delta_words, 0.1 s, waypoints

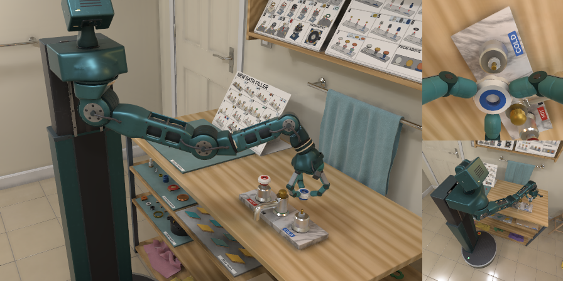R 306 751 1208, 0 100 0, -91 0 42, 39, tips 0 -28 137, 24 14 137, -24 14 137. Base. Camera 899, 1 42 91, 100 -1 0

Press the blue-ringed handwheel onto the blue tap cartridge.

R down 2 near 10 cw 2 close 14t500521484i475483479m524485480 B501500500
